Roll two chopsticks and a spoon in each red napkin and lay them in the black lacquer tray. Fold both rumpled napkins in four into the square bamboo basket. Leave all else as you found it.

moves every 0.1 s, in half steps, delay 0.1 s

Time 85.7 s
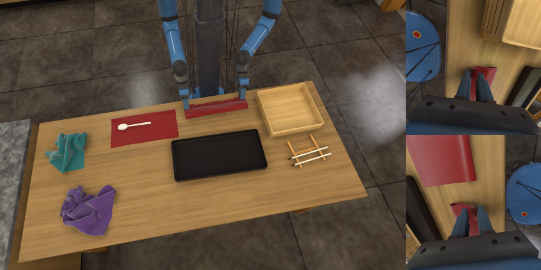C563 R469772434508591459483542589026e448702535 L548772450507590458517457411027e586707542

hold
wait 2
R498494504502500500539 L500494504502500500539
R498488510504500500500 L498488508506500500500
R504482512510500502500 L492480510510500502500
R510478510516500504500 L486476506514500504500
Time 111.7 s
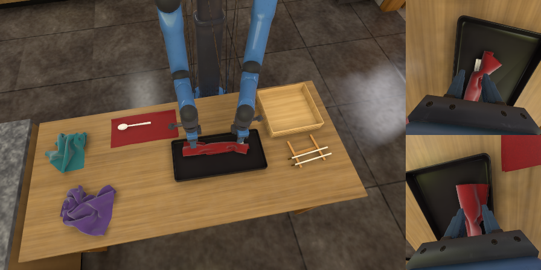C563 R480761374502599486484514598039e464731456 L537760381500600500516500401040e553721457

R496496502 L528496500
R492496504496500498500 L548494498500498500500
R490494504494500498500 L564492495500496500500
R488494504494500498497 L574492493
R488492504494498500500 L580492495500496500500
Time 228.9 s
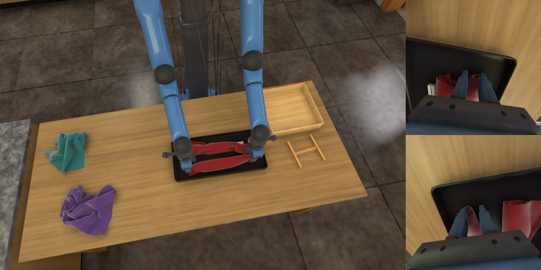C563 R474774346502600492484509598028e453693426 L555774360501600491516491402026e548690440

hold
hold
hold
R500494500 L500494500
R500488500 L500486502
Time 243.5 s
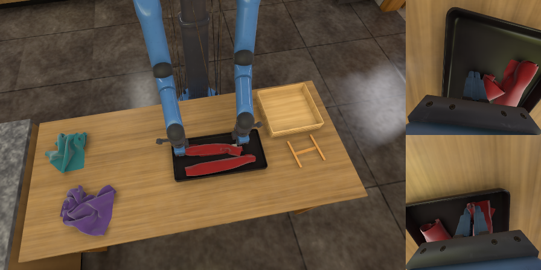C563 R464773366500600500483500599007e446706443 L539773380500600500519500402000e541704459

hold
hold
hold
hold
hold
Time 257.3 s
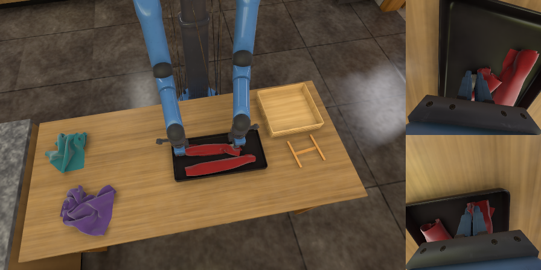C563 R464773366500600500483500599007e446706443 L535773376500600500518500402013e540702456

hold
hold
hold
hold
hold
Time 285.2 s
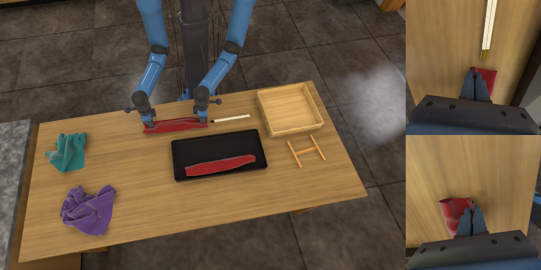C563 R421776409501600497481503598009e438717489 L492775415500600497507497400007e532714486

hold
hold
R500498500500500500497 L500504504502498500500
R500494500500500500506 L500498506
R500486500498500500500 L500490506498496498500
R500478500496500500500 L500482506496494498500
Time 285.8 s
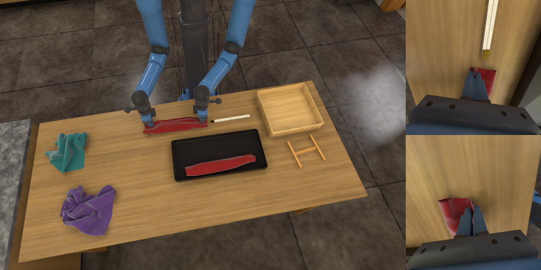C563 R421775409501600497481503598003e438717490 L492774416500600497508497400003e532714487

R500474500496500500497 L500476506496494500500
R500474500496500498497 L500474506496494500500
R500474500496500498500 L500474506496494500500
R500476500494500500500 L500474506496494500500
R498476500494500500500 L498476506494496500500
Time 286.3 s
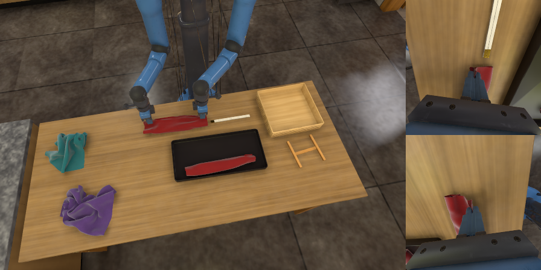C563 R421768409502600492481508598003e438716492 L492768417501600493514493401003e533715490

R498474502494500498500 L498476508494498498500
R498476504494500498506 L500476510494500498500
R500476504494500500500 L500476508494498500500
R500476502494500500500 L500476508494498500500
R500476502494500498500 L500476510494498498500
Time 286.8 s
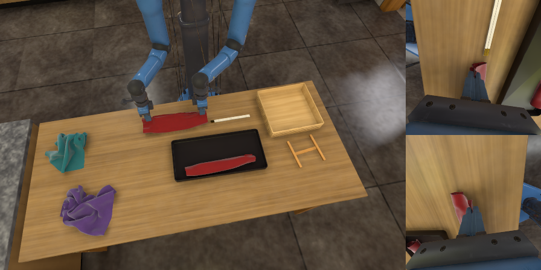C563 R420762410503599487481513597003e439716494 L491762419502599487516487402003e534715492

R498476502494500498500 L498476510494498498500
R498476502494500498500 L498476508494498500500
R498476502494500500500 L498476508494498500500
R500476504494500500500 L500476508494498498500
R500476502494500498500 L500476508494498498500
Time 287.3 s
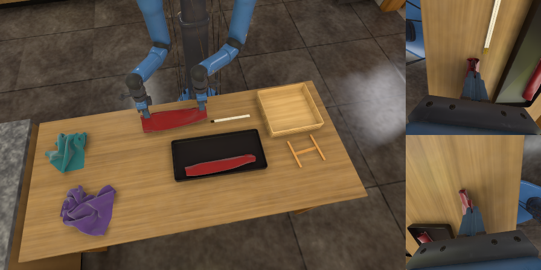C563 R420754410504598481481520596003e440716496 L491754422503598481517481403003e535716495

R498476502494500498500 L500476510494498500500
R498476502494500500500 L500476508494500500500
R498478502494500500500 L500478506494500498500
R500484502496500498500 L498484506496498498500
R500490502 L498490504496498500500
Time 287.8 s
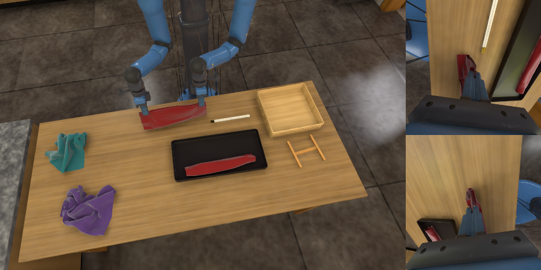C563 R420748411505597475482525595003e441716498 L491748424504597476518475405003e536716497

R500496500498500500500 L500496502498500500500
hold
hold
hold
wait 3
R500500496502500500500 L500500496
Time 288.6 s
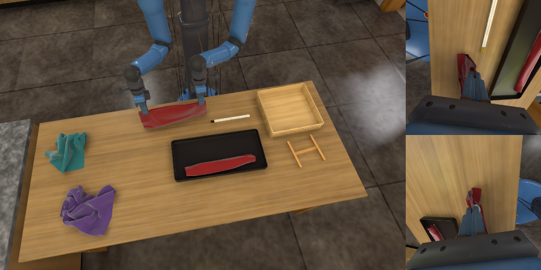C563 R420747411505597474482526595003e441716498 L491747424505597475518474405003e536716497

R500502492504500500500 L502502490502500500500
R502506484506500502500 L504506484506500502500
R504508474508500502500 L504508478508500502500
R504508470508500502500 L504508474510500502500
R504510472508500500500 L504510472510500502500
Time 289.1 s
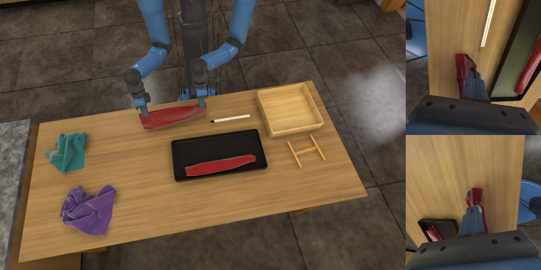C563 R420749407504598479481521596003e438717491 L492749421504598479519479404003e534716493

R504512472510500500500 L504510472508500502500
R506512474510500502500 L506512474508500500500
R506514476508500502500 L504514476508500500500
R504518476508500502500 L504518478508500502500
R504520476508500502500 L504520480508500502500
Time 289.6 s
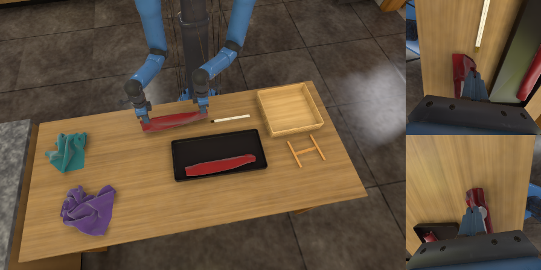C563 R422753400503599488481512597003e436717481 L493752413502599488519488403003e531714486

R504520478506500502500 L504520480508500502500
R504520478506500500500 L504520480508500502500
R504520478508500500500 L504522480506500502500
R504520476508500502500 L504522480506500502500
R504522478506500502500 L504520480508500500500
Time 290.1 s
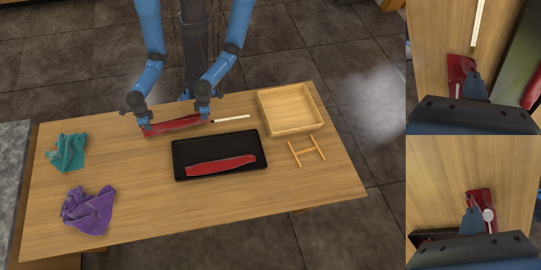C563 R423758393502600496481505598003e435716472 L494759408500600495519495402003e530712480

R504522480506500502500 L502520480506500500500
R502524480506500500500 L502524482506500502500
R502526482506500500500 L504526484
R504526484 L504526486504500500500
R504526486502500502500 L502526486504500500500
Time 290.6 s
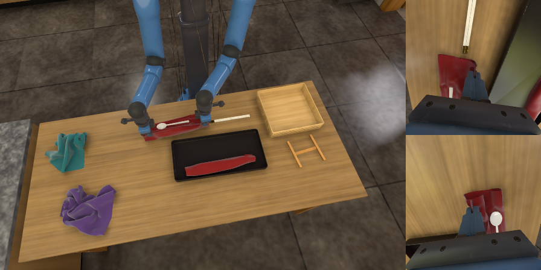C563 R424765388500600502481498598003e434715465 L495765403500600501519501402003e528710474

R502526486504500502500 L502526486
R502526486 L504528486502500502500
R502524486502500500500 L502524486504500502500
R502518490502500500500 L502518490
R502512494 L500510494
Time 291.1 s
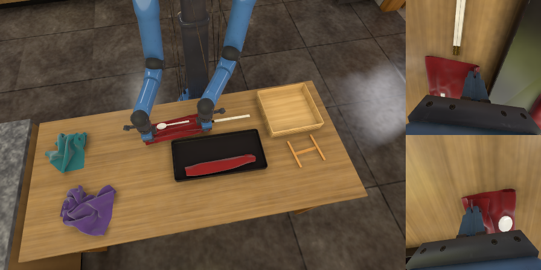C563 R425772384500600504481496598003e434714461 L496772399499600505519505402003e528708470

R500504498 L500504498
hold
hold
R500500500
R500500500502500500520 L500500500502500500520
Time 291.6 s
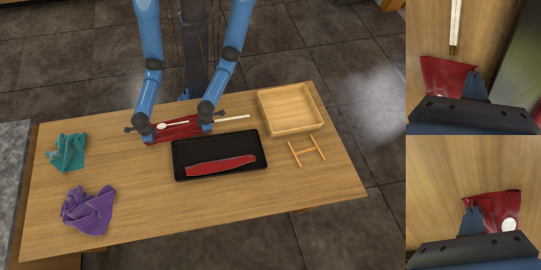C563 R425774383500600505481495598003e434713460 L496773398499600505519505402003e527708469

hold
R500500500
L500500502
hold
hold
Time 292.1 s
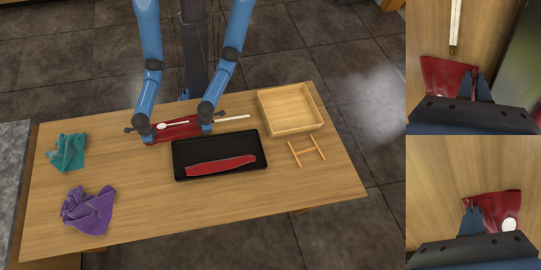C563 R425774383500600505481495598003e434713459 L496774398499600506519506402021e527708468

hold
hold
hold
hold
R500492500498500500500 L502492500498500500500
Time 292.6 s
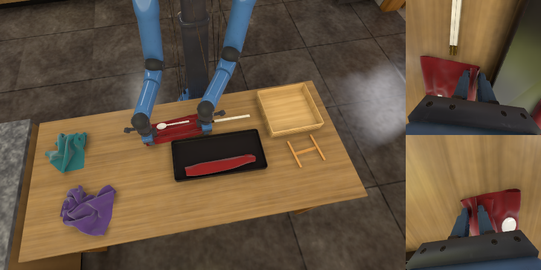C563 R425774383500600505481495598023e434713459 L496774398499600506519506402023e527708468

R500482498496500500500 L502482500496500500500
R498470500494500500500 L502470502494500498500
R494462502494500498500 L504462504494500498500
R488464510496500498500 L508464510
R480472520496500500500 L514472516496500500500
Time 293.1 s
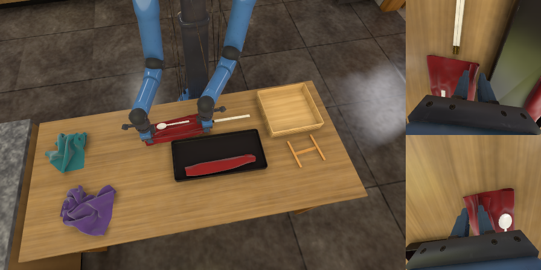C563 R423766384500600501481499598023e434714462 L497766399499600501519501402023e529709472

R474482530 L518482522
R470488538 L520490526
R468492542 L520492528
R466494540 L522492528
R466494540 L522492528
